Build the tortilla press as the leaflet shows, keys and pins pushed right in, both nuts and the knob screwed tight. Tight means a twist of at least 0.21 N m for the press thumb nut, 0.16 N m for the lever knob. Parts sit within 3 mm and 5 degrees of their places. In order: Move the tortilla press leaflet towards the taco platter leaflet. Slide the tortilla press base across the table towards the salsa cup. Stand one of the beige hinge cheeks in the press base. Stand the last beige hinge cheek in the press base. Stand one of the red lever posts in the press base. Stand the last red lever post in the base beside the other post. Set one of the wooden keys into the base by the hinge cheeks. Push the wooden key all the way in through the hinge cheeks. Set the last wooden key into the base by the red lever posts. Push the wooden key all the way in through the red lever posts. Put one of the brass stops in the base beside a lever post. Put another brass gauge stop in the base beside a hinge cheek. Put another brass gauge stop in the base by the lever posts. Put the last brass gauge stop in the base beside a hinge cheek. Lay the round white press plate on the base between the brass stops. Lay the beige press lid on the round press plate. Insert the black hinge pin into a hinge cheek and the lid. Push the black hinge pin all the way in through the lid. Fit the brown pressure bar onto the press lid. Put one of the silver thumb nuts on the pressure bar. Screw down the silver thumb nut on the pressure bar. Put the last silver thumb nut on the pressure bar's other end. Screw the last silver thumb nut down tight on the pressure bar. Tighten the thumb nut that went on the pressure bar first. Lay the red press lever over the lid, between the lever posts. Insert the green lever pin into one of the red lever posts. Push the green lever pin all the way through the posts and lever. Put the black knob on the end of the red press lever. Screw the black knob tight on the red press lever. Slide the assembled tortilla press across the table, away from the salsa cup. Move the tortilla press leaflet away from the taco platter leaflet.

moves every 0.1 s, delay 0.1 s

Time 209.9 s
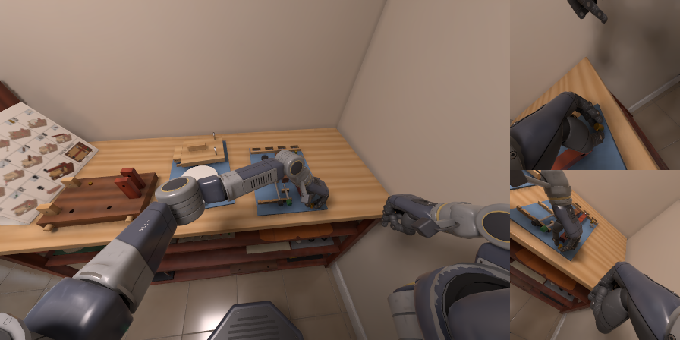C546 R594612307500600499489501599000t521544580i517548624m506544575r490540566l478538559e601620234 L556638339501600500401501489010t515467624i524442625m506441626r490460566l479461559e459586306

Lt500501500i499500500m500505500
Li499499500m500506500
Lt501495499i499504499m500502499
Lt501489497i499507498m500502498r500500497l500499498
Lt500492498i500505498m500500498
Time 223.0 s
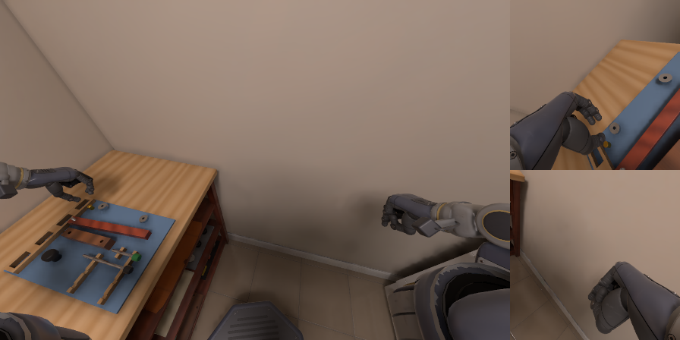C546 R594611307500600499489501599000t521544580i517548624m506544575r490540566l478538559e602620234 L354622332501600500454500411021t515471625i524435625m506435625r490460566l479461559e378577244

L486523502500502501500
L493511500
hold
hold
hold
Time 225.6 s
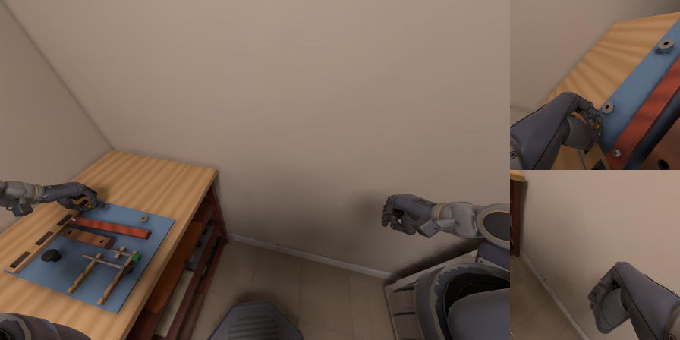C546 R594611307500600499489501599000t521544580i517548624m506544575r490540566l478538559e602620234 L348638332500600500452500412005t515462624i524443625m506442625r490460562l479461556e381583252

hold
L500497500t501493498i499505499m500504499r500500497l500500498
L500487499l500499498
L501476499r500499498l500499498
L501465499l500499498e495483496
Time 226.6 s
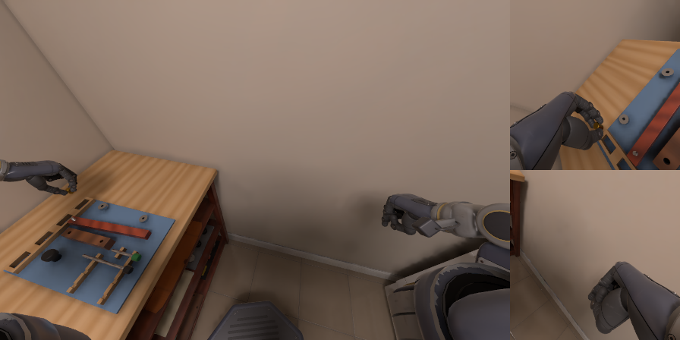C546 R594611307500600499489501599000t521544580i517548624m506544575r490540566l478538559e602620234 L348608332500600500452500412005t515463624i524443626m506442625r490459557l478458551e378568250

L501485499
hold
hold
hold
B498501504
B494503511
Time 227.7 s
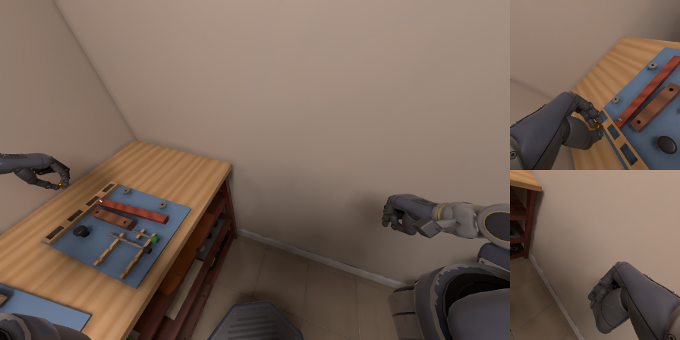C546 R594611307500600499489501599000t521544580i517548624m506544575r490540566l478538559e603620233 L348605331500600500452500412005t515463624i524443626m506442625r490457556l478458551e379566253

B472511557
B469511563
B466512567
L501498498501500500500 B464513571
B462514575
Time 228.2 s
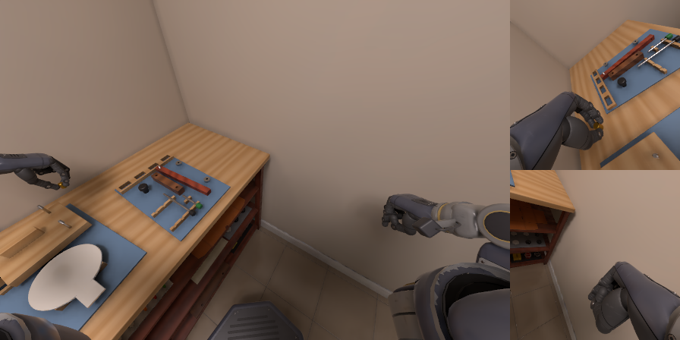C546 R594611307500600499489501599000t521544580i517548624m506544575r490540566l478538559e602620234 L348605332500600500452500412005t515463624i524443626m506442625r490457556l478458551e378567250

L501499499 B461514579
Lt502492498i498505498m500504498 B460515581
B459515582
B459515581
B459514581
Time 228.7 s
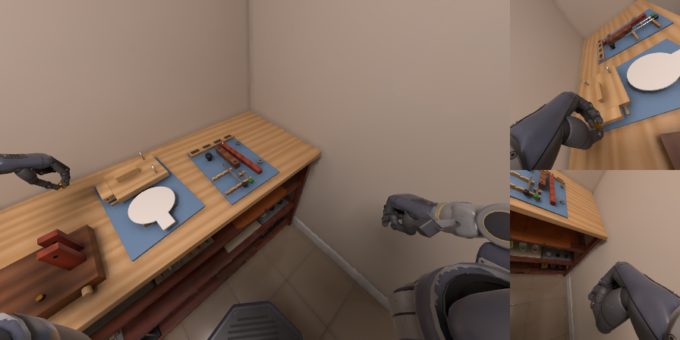C546 R594611307500600499489501599000t521544580i517548624m506544575r490540566l478538559e604620233 L348605332500600500452500412005t515463625i524443625m506442625r490457556l478458551e380567256

B460514580
B461514578
B463514574
B465513570
B467512566
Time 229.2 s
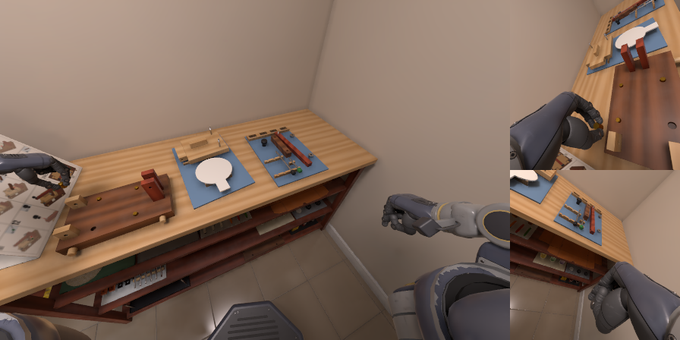C546 R594611307500600499489501599000t521544580i517548624m506544575r490540566l478538559e603620235 L348605332500600501452501412005t515463625i524443625m506442625r490457556l478458551e378567251

Lt501491497 B469512561
B473511554
B476509547
Li499506498 B480508541
B484507534
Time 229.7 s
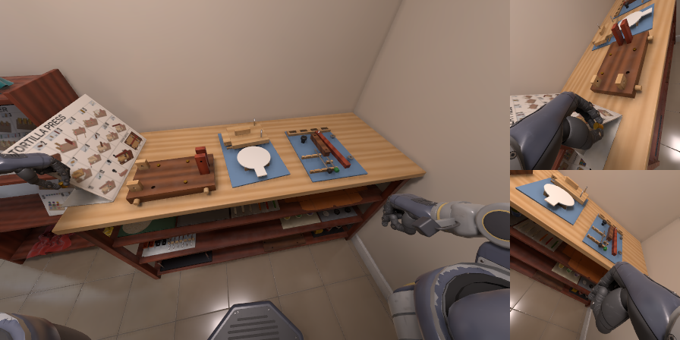C546 R594611307500600499489501599000t521544580i517548624m506544575r490540566l478538559e603620235 L348605332500600501452501412005t515463624i524443625m506442625r490457556l478458551e378567251

B488505526
B491503517
B495502509
hold
hold
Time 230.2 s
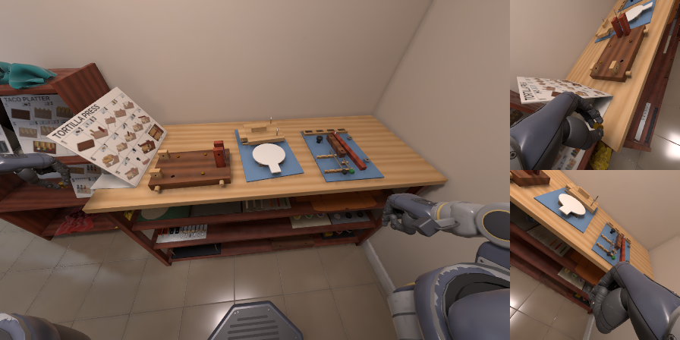C546 R594611307500600499489501599000t521544580i517548624m506544575r490540566l478538559e602620235 L348605332500600501452501412005t515463624i524443625m506442625r490457556l478458551e378567251

hold
hold
hold
L512499504
L525499511
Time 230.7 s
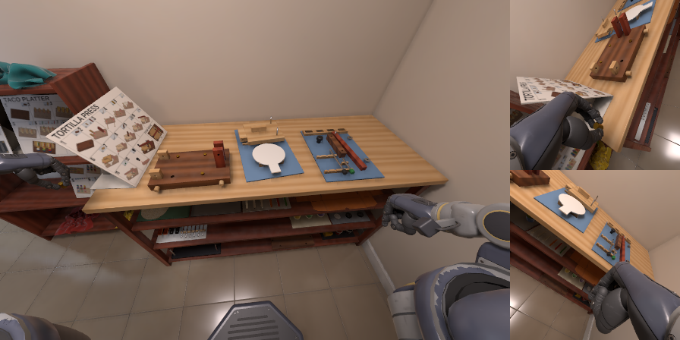C546 R594611307500600499489501599000t521544580i517548624m506544575r490540566l478538559e602620235 L350605333500600501452500412005t515463624i524443625m506442625r490457556l478458551e378567250

L538499518500499500500
L547499522500498500500e500505500
L552499525500498500500e501502504
L554499525t501491497e502500508
L555499525501498500500
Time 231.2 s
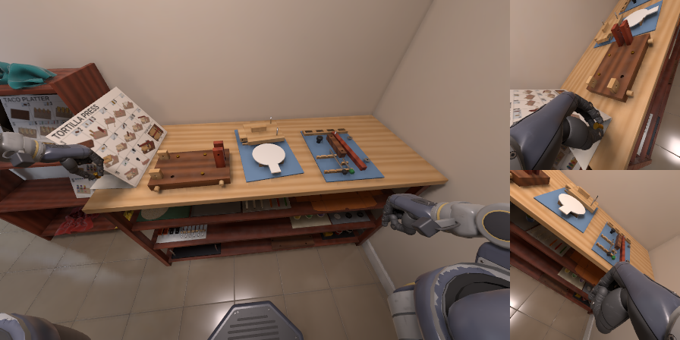C546 R594611307500600499489501599000t521544580i517548624m506544575r490540566l478538559e602620234 L375605346500600500454500411005t515463624i524443625m506442625r490457556l478458551e378569251

L554499526
L554500526500499499500e507499522
L553502525500498499500e508497525
L550512524500498500500e509499524
L545524521501498500500
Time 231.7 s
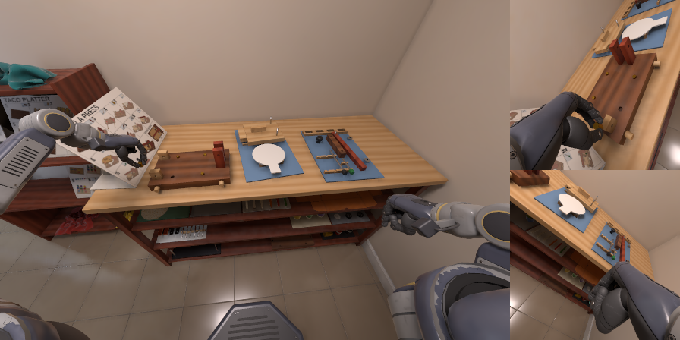C546 R594611307500600499489501599000t521544580i517548624m506544575r490540566l478538559e602620234 L401606360500600500457500410005t515463624i524443625m506442625r490457556l478458551e381569260

L533535515501498500500t501490497i498507498m500505498
L520543508t501489497
L508537503500499500500e505517503
L502526500e502509499
L500512499501499500500e501506499
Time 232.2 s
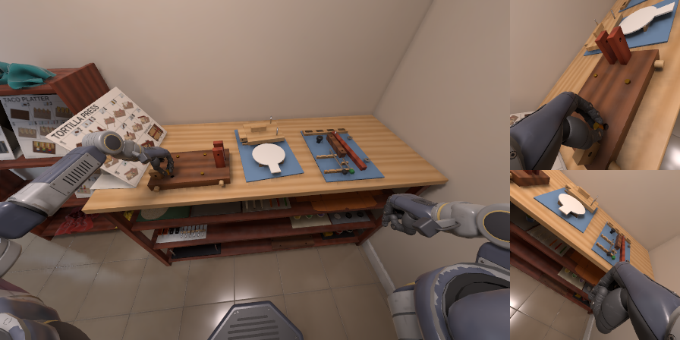C546 R594611307500600499489501599000t521544580i517548624m506544575r490540566l478538559e602620234 L413627366500600500460500409005t515463625i524443626m506442625r490457556l478458551e385577267

hold
hold
L500499499
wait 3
L499499498
hold
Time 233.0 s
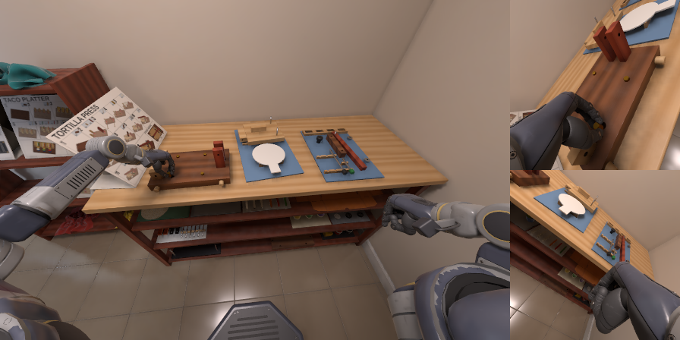C546 R594611307500600499489501599000t521544580i517548624m506544575r490540566l478538559e602620234 L413628366500600500460500408005t515463625i524443626m506442625r490457556l478458551e385578267

L500499499
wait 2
L503501502
L505502504
L504502502
hold
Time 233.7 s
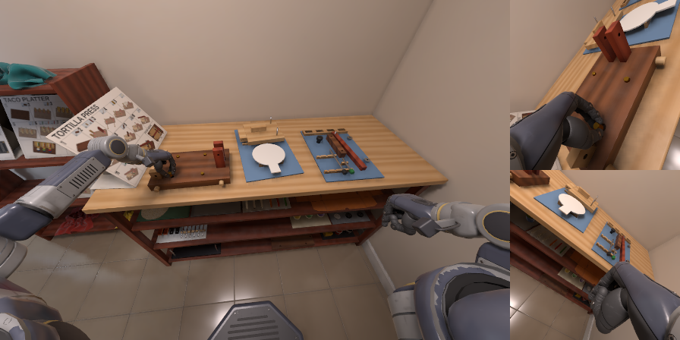C546 R594611307500600499489501599000t521544580i517548624m506544575r490540566l478538559e602620234 L414628367500600500460500408005t515463625i524443626m506442625r490457556l478458551e385578268

L501499499
hold
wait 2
L500502499
L500505498
L500506498
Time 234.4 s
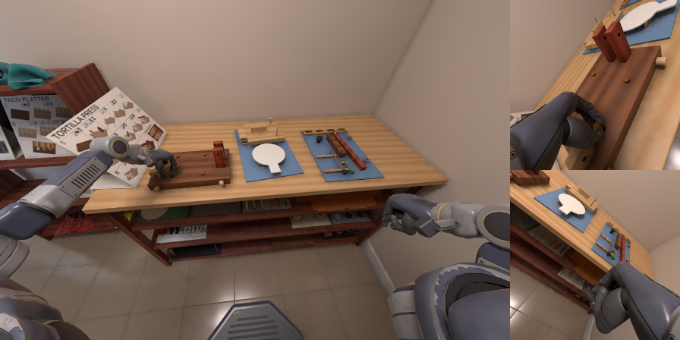C546 R594611307500600499489501599000t521544580i517548624m506544575r490540566l478538559e602620234 L414629367500600500460500408005t515463625i524443626m506442625r490457556l478458551e386579268

L500506499
hold
hold
hold
L500500499
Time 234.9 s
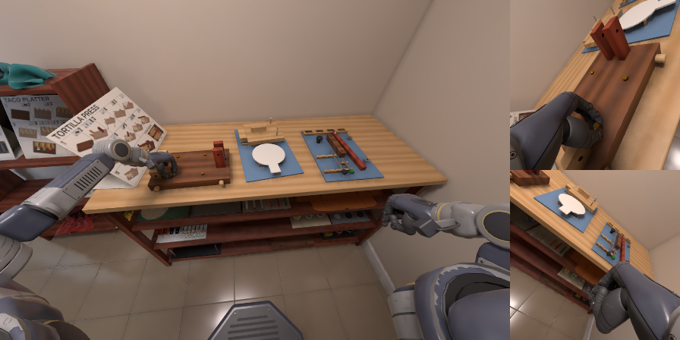C546 R594611307500600499489501599000t521544580i517548624m506544575r490540566l478538559e602620234 L414631367500600500460500408005t515463625i524443626m506442625r490457556l478458551e386580268

hold
hold
Lt500489496i499507497m500504498
L500499499
hold
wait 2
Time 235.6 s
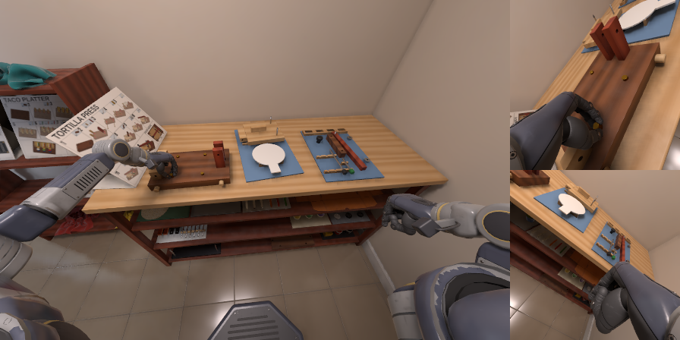C546 R594611307500600499489501599000t521544580i517548624m506544575r490540566l478538559e602620234 L414631367500600500460500408005t514463624i524444625m506442625r490457556l478458551e386580268

Lt502490497i499505498
Lt501495499i499503499m500502499
Lt500501500i500499500m500499500
Lt500502500i500498500m500498500
Lt500503500i500497500m500497500
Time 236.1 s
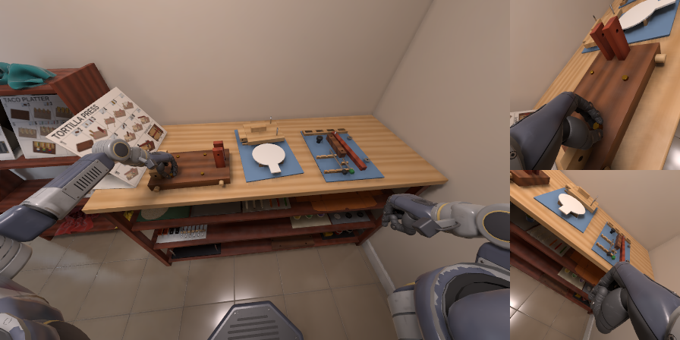C546 R594611307500600499489501599000t521544580i517548624m506544575r490540566l478538559e602620234 L414631367500600500460500408007t513464625i524442625m506441625r490457556l478458551e386580268

Lt500503500i500496500m500496500
Lt500503500i500497500m500497500
Lt501503500m500499500r500502504l500500502
Lr500501503l500501503
Lr500503504l500501503
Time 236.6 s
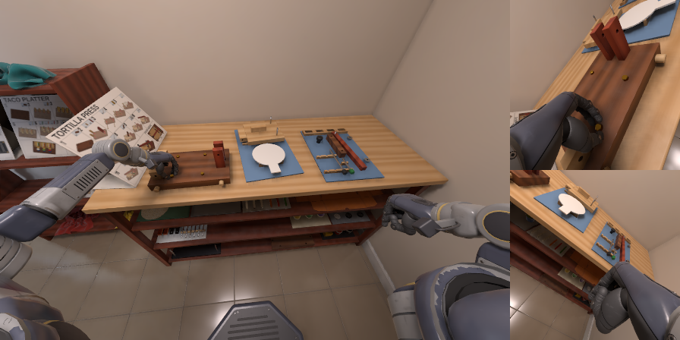C546 R594611307500600499489501599000t521544580i517548624m506544575r490540566l478538559e602620234 L414631367500600500460500408015t513468625i524438625m506437625r490458557l478458552e386580268

Lt501500500r500501505l501502505
hold
Lr500500504l501501504
Lt500501500i499499500m501500500l500500502
L502493499t500503500i499496500m501497500r500500502
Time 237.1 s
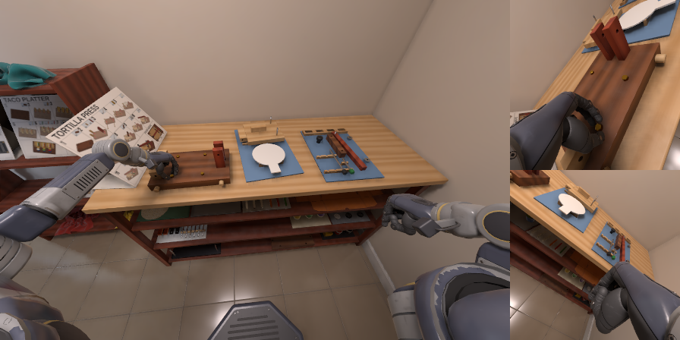C546 R594611307500600499489501599000t521544580i517548624m506544575r490540566l478538559e602620234 L414631367500600500460500408016t515469625i524438625m506437625r490460564l479461558e386580268

L505484499l500500501
L517479498503498500500
L535479497505494500500
L550480497507492499500e500486506
L558479497508491499500
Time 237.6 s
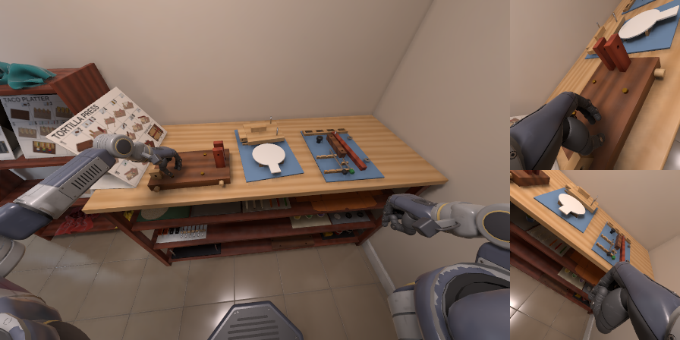C546 R594611307500600499489501599000t521544580i517548624m506544575r490540566l478538559e602620234 L425622367500600506466505406022t515472625i523434625m507434625r490460566l479461560e385575269

L561481496508490499500
L562484496508490498500
L562489496509490498500
L563492497509489499500e529507535
L563496497509489499500e538507539
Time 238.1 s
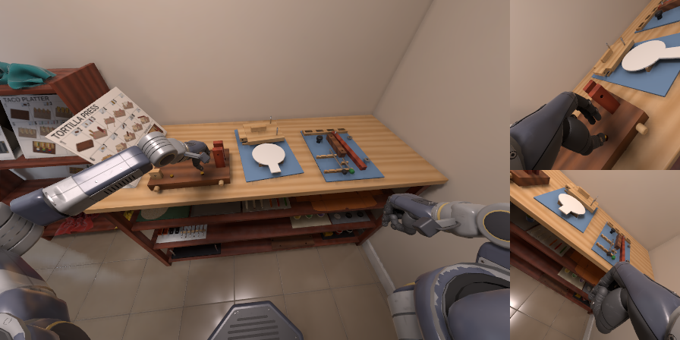C546 R594611307500600499489501599000t521544580i517548624m506544575r490540566l478538559e602620234 L459614367499598521483521404022t515472625i523434625m507434625r490460566l479461560e395574283

L563500496508490499500e545509539
L563504496508490499500e552512537
L563507497509490499500e558513533
L562510496509490499500e564511528
L561514496509490499500e568512521
